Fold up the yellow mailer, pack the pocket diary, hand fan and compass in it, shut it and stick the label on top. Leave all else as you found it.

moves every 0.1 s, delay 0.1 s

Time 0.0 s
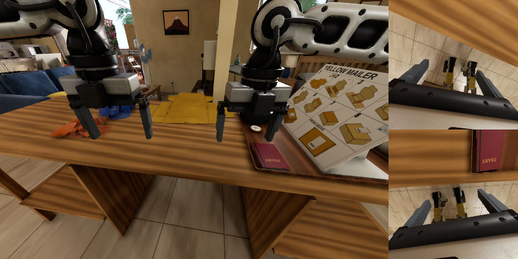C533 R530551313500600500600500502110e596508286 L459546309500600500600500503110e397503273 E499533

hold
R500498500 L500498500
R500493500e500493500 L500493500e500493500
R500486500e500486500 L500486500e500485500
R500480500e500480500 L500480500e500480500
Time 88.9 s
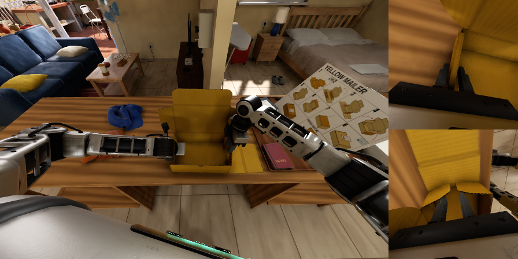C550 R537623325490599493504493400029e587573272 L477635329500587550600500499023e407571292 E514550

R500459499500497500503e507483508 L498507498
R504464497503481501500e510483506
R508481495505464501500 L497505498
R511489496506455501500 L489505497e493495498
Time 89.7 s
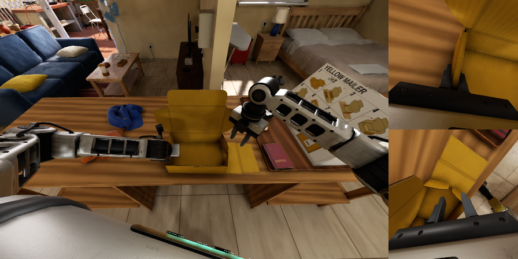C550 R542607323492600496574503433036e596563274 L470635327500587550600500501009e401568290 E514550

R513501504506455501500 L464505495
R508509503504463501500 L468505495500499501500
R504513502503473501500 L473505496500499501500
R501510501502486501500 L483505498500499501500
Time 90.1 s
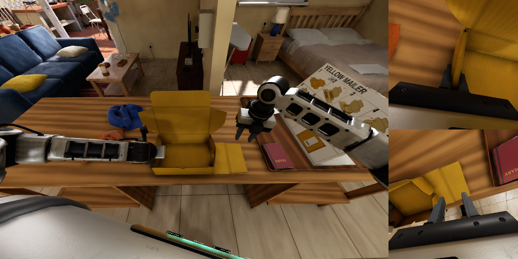C550 R547606324492600499599508485039e600560272 L458635325499587550600499502009e391561283 E514550

hold
hold
hold
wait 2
R499499499
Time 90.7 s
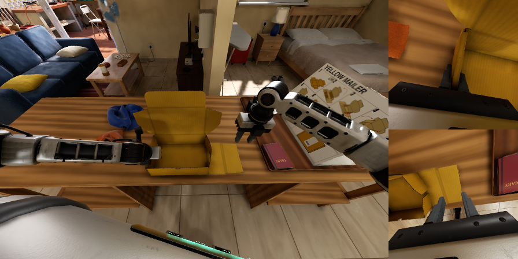C550 R548609324491600500600509503039e600561271 L453635324499587550600499503009e389559281 E514550

hold
hold
hold
R500524500 L497506500
R499548500e495516495 L497507500
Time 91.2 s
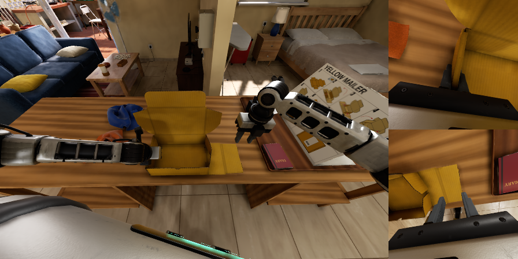C550 R548609324491600500600509503039e601561271 L453635324499587550600500503009e389559281 E514550

R499560500e492519495 L497508500
R500555501
R500534500
R500512500
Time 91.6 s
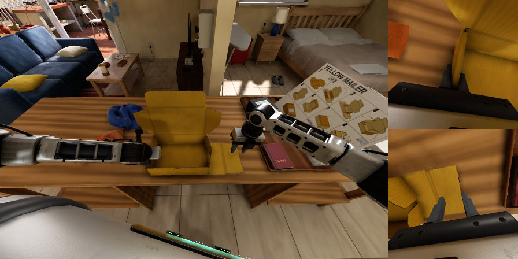C550 R548631324491600500600509503039e597568269 L453635324499587550600500503009e389559281 E514550

R499501501
hold
R500501501
R501509501
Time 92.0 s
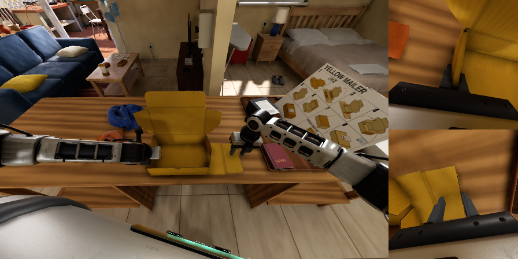C550 R548634324491600500600509503039e597569268 L453635324499587550600500503009e389559281 E514550

R502516500
R497512499
R492504500
R489501501
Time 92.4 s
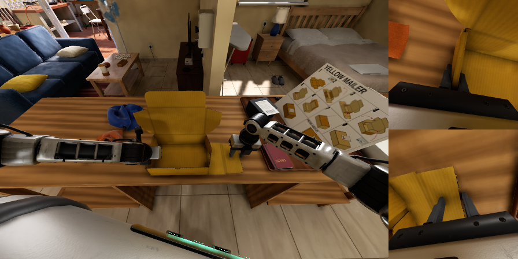C550 R547638324491600500600509503039e596571268 L453635324499587550600500503009e389559281 E514550

R490501501
R489500500500499501500
R490499500
R491495500
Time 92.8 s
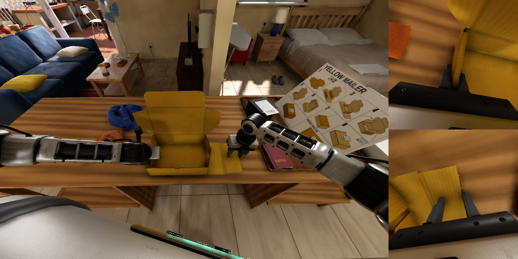C550 R546639324493600500600507503042e594571269 L452635325498586550600500503009e389559281 E514550

R491491501
R490486501500500502497
R487483500500500502497
R484480500
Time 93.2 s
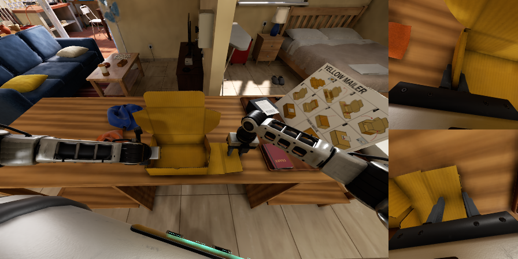C550 R545635324494600500600506503042e594570269 L452635325498586550600501504009e389559281 E514550

R480480500
R478483500
R477487499500499503510
R480494499
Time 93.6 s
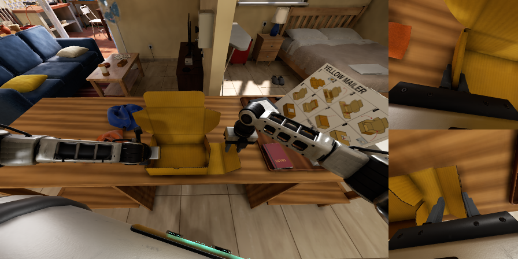C550 R540626324494600500600506503043e594568272 L452635325498586551600501504009e389559281 E514550

R489500500499499503514
R498504500
R509507501500500502519
R513511501
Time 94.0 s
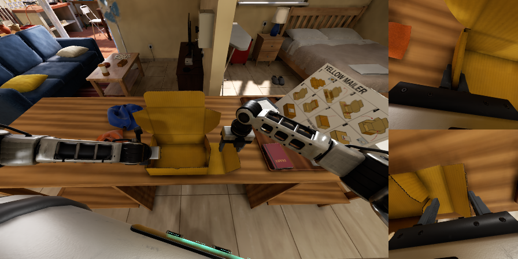C550 R538626323492600499600508504082e592568273 L452635325498586551600500504009e389559281 E514550

R514516501
R508523501
R501527500
R492516501
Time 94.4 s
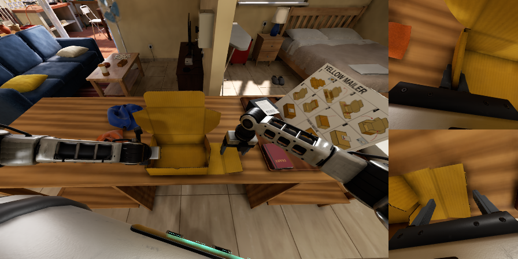C550 R542634324491600500600509504088e594570270 L452635325498586551600500504009e389559281 E514550

R485500500500500500488e492499507
R480486501
R474479500500500501475
R470481499500499502500
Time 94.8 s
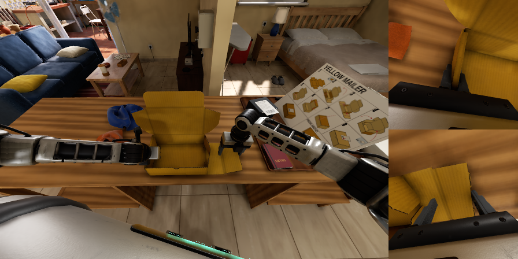C550 R539633324494600500600506502071e591571272 L451635325497586551600501504009e388559281 E514550

R468489498500498505461
R489501499499499503500
R509507500499500501500
R511505501
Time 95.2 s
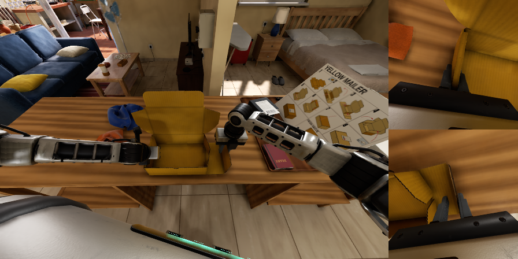C550 R533628323493600500600507504023e589569274 L451635325498586551600501504009e389559281 E514550

R504501501
hold
R500501501500500500477
hold
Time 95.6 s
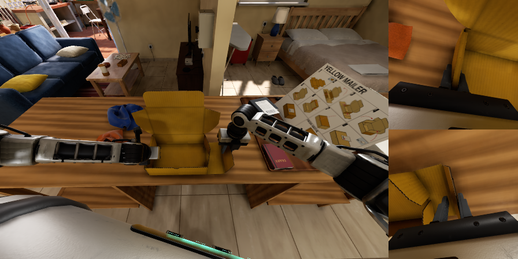C550 R535629323493600500600507504023e590569273 L452635325498586551600501504009e389559281 E514550

hold
hold
hold
hold
R500499501500500498500
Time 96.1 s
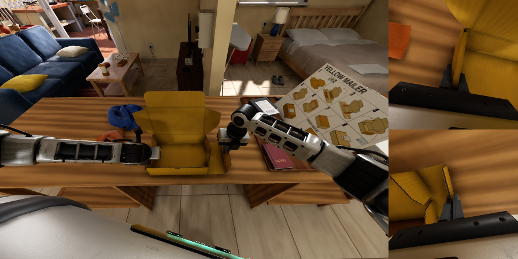C550 R534629323492600500600508504003e590570273 L452635325498586551600500504009e389559281 E514550

R498496502500500496500
R496489502500500493500
R494482502500500491500
R490477501500500491500
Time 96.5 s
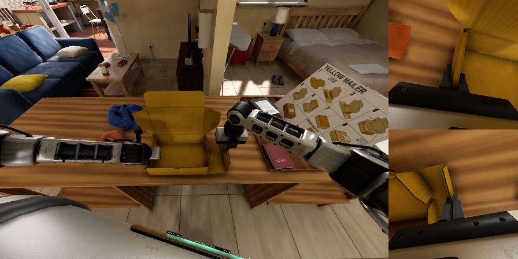C550 R533625324499600500600501504003e588568275 L452635325498586551600500504009e389559281 E514550

R485475500500500491500
R479476500500499491500
R474478500500499490500
R466481500500499491500e465484519
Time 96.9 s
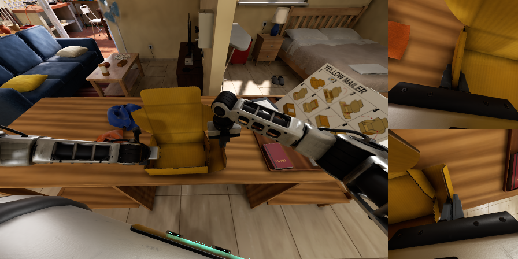C550 R529617323514599500599486503003e580564282 L452635325500586551600498503009e388558280 E514550

R460484499500499493500e462478519
R466490499500500492500e461475517
R474495500501500492500e466475513
R492499500501500500500e494484506
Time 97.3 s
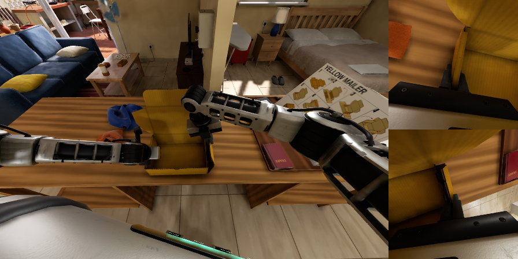C550 R514610323531595501595469504003e564555290 L452635324498586551600500504009e389559281 E514550

R510499502502499510538e529494498
R522493506507498522500e562499488
R527485509514498529500
R537484507516499527500
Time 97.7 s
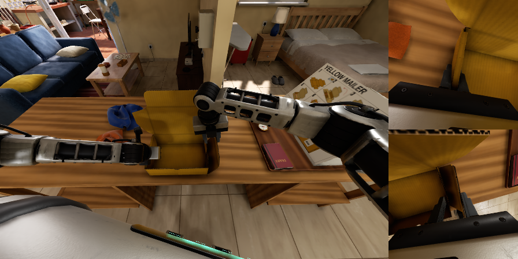C550 R517609324517598505598483504038e573551289 L452635324498586551600500504009e389559281 E514550

R545489503515500522484
R547503502514502521500
R542518502513503521500
R525534502512504519500
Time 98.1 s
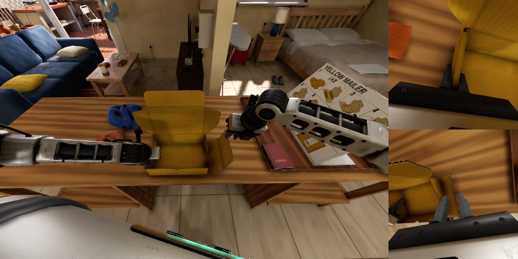C550 R537606326477593529597523504025e605554270 L452635325498586551600500504009e389559281 E514550

R507545502512504516500
R492549502507503511500
R486544503503502507500e489521497
R489527503e491511503
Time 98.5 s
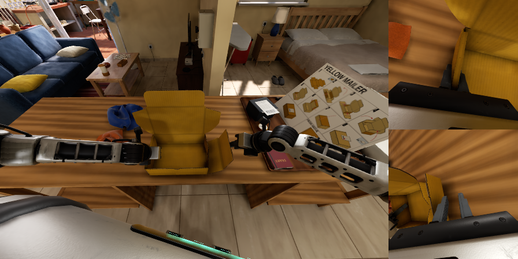C550 R540621326461582542591541504025e612565254 L452635325498586551600500504009e389559281 E514550

Re496504502
hold
hold
R486496501499499502500
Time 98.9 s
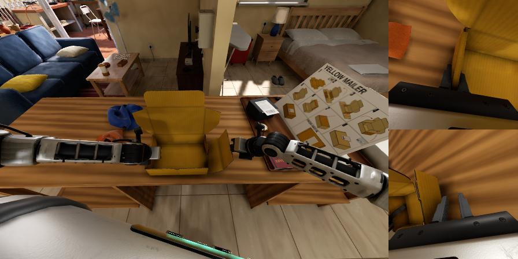C550 R538628327459581543590544503025e610568254 L452635325498586551600500504009e389559281 E514550

R473491501499499504500
R470489500500500506500
R472491499500500508503
R476491500499500510500
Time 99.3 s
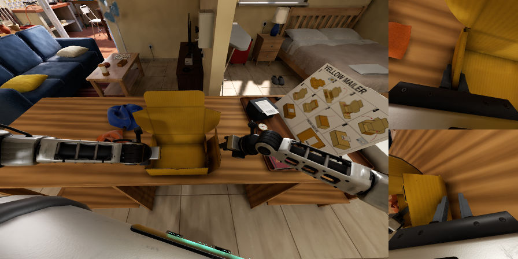C550 R528624326453578542587550504024e608569257 L452635325498586551600500504009e389559281 E514550

R476491500499500509500
R476488500500500505500
R474485500500500501512
R474491501500500495500
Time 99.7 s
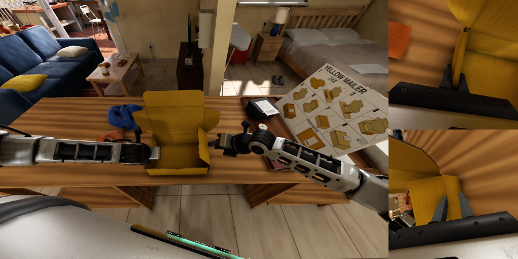C550 R519621326446573542581558503027e604572258 L452635325498586551600500504009e389559281 E514550

R476499500500500489516
R480504500500500483500
R486505501501500480500e473495528
R493503501500500486500e482494519
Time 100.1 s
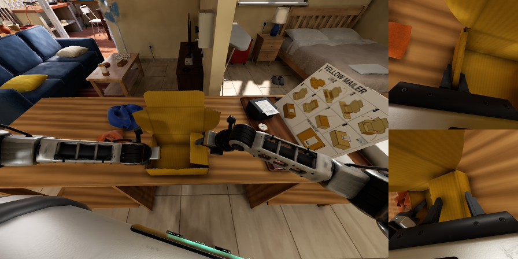C550 R508618326460581542590542504054e595574267 L452635325498586551600500504009e389559281 E514550

R499502501500500494500
hold
hold
R499510502500500491503
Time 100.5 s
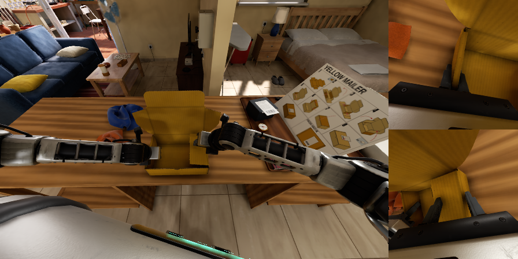C550 R507619326468584543594534504055e590572271 L452635325498586551600500504009e389559281 E514550

R499519503500500483494
R501521503500500483500
R502521501500500486485
R504521501500500487500
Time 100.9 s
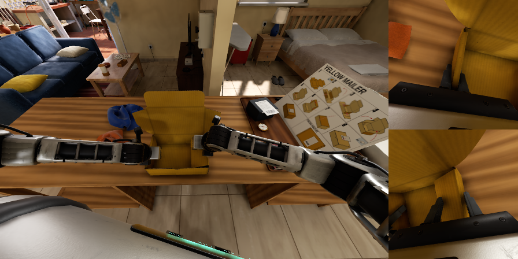C550 R508625327486589544599513504041e583572275 L452635325497586551600501504009e389559282 E514550

R502521500499499488492
R503519501499499489500
R503515500500500490487
R504511501503500496500
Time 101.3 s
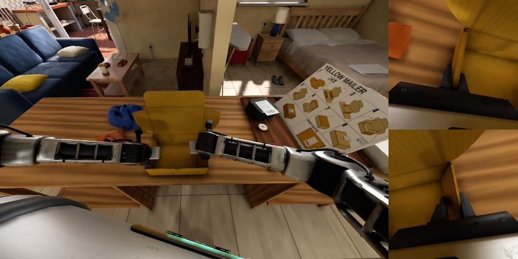C550 R510631327503589545600495504028e576573278 L452635325497586551600501504009e389559281 E514550

R503511501506499502490
R503511501505500504490e510503495
R503509501501501503490e507501497
R503507501499501502491
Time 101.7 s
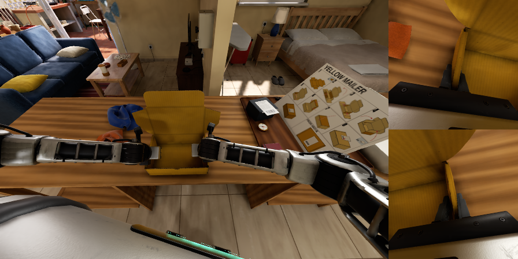C550 R511632327500586551600497505018e578574277 L452635325497586551600501504009e389559282 E514550

R503507501499500501492
R502506501499500500493
R501507501499500500494
R501510501499500500495
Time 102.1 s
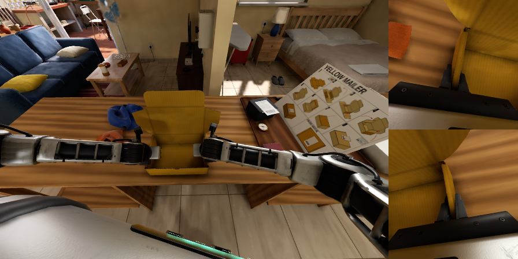C550 R512633327498586550600500504011e580574276 L452635325498586551600501504009e389559282 E514550

R501515501499500500495
R501519501
R501523500499500500508
R500523500
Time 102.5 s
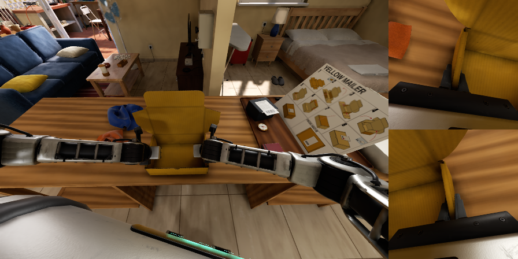C550 R512634328498586551600500504010e580574276 L452635325497586551600501504009e389559282 E514550

R500521500
R500519501
R501518501
R501518501
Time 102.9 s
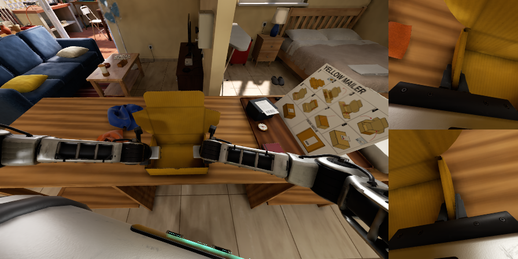C550 R512636328499587549600499504011e579575276 L452635325497586551600501504009e389559282 E514550

hold
hold
hold
R501506501501500500520
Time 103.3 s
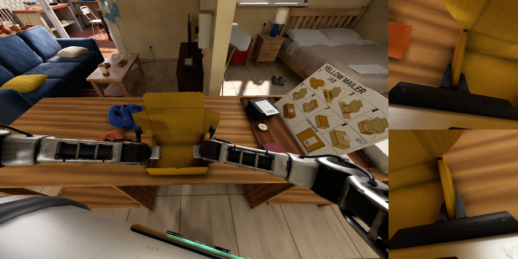C550 R512636328498587549600500504010e579575276 L452635325497586551600501504009e389559282 E514550

R501493499
R500472490e511491502
R500454480e515485503
R501452479e513485504
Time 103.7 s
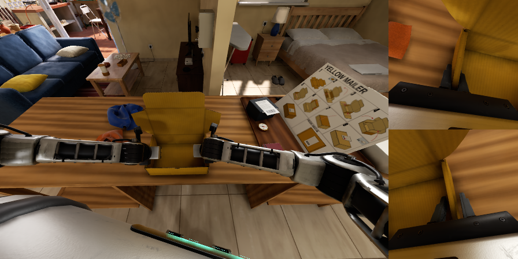C550 R512628323498587549600500504030e581573276 L452635324498586551600500504009e389559281 E514550

R503458485499502502500e510487503
R512465492490511510500e515490498
R521469497480521518505
R522469502474526522500
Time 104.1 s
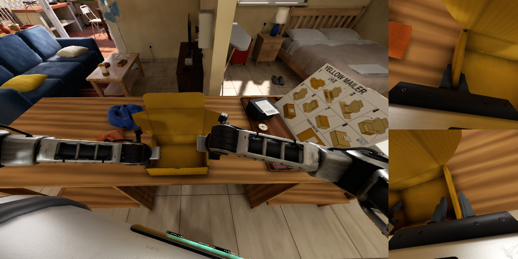C550 R516611317495591541599509492033e587568276 L452635325498586551600500504009e389559281 E514550

R518466505473527524500
R512463507474527524500
R507462510474527523505
R501461513474527523500
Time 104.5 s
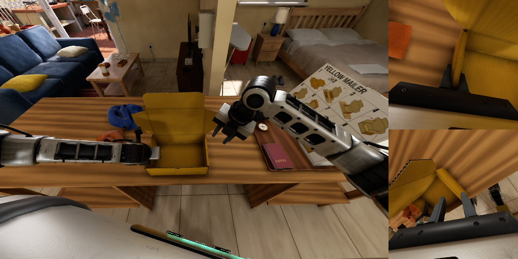C550 R522596319472595510580529447041e593566274 L452635325497586551600501504009e389559281 E514550

R496460515474527523503
R493460518474527523500e493495508
R491461522475527523500e492495508
R488465527475527524500
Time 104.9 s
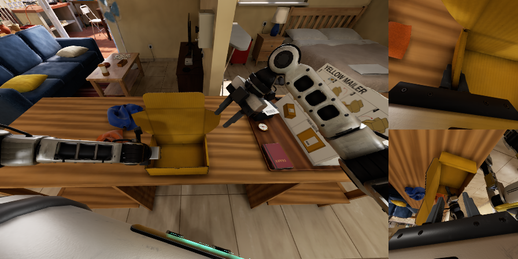C550 R521580325445583493546523414043e591564276 L452635324498586551600501504009e389559281 E514550

R485472531476525523503
R482485535482519516500
R482495535489511509500
R488500523495505504500
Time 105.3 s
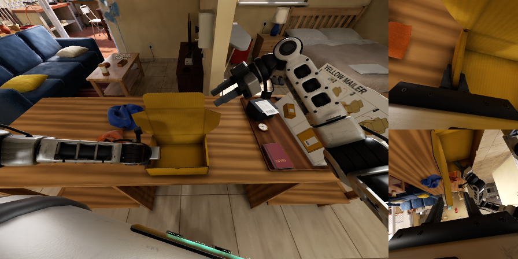C550 R515568338420559493509499400046e584564280 L452635324497586551600501504009e389559281 E514550

R495502509
R500502502
R500502501501500500500
hold
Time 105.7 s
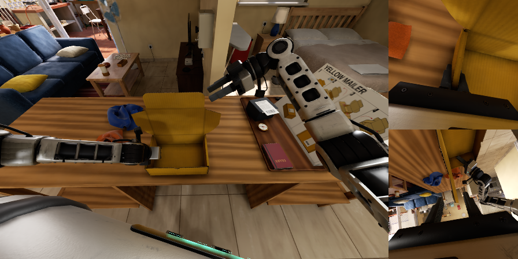C550 R512568343417556493504495400046e579562283 L452635325497586551600501504009e389559281 E514550

R497503500501500500500
R481513496503500500500
R467522493505500500460
R474517494505500500460
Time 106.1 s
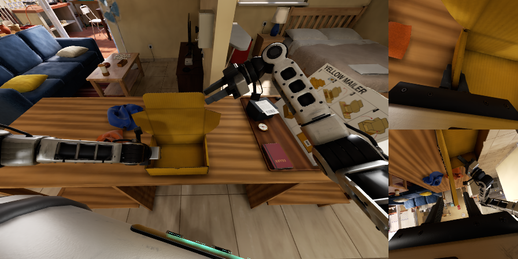C550 R509570343417556495504497400046e578564282 L452635325497586551600501504009e389559281 E514550

R491507497507500500464
R500504496522500501500
R500505492539500501500
R500508490550500501500
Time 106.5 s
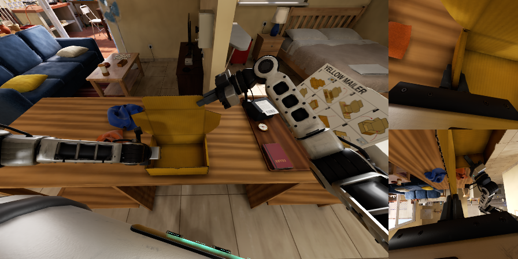C550 R502574339417554509504523403003e579571278 L452635325498586551600501504009e389559281 E514550

R500510491555500501500e520539450
R500512493555500502500e513536448
R500512494552500501500e506530452
R500511497545500501500e503520463
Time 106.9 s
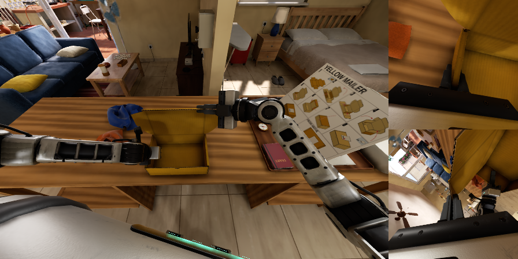C550 R502578335415529544502585448003e588586259 L452635325498586551600500504009e389559281 E514550

R499509500536500501500e499513475
R500507502529501500500e490513481
R500507502527501500500e476520480
R500506503528501501500e457525478
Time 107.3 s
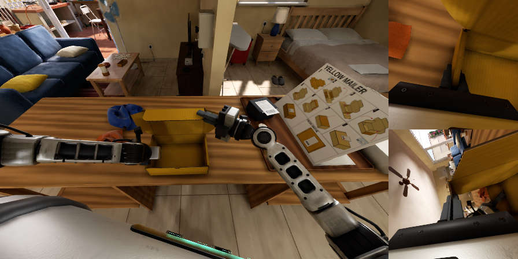C550 R502581334414502552501600496003e587593246 L452635325498586550600500504009e389559281 E514550

R500506504530501501500e441525480
R500506505532502501500e434518487
R501507505532502502500e437509498
R501504504524502502500e456502503
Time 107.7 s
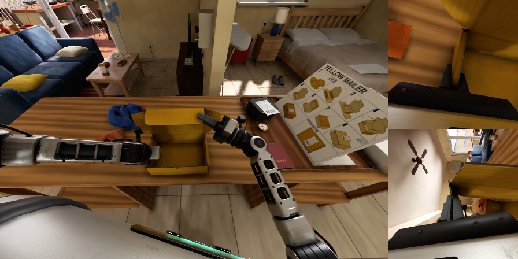C550 R502584334414479547499592539003e565603238 L452635325498586550600500504009e389559281 E514550

R500501502e479500503
R500497501495501501500e499501496
R500494500479501501500
R500492498470501500500
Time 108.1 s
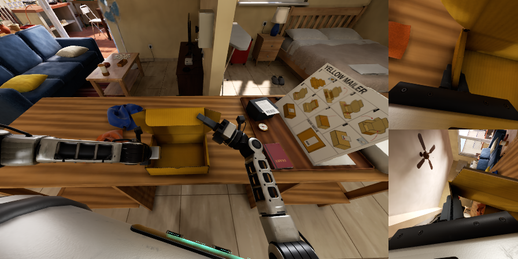C550 R502585335415476547499590544003e555603238 L452635324498586550600500504009e389559281 E514550

R500492497468500500522
R500492499469499500500e517496507
R500493501468499500500e495497511
R499493502468500500500e479498515
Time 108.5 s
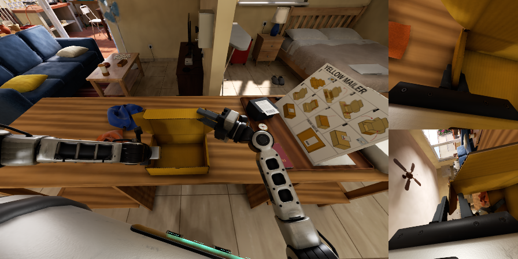C550 R502581334415501553501600499025e565603238 L452635325498586550600500504009e389559281 E514550

R511494502468500500511e486496519
R533494502470500500500e509492523
R544498510469502497505
R539505522465504492500
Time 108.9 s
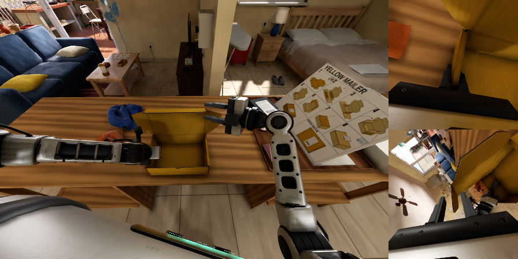C550 R512578335416526547502589454041e562601246 L452635325498586550600500504009e389559281 E514550

R531512531462506488504
R527517532462507486500
R524521528463507487505
R519525524466507488500
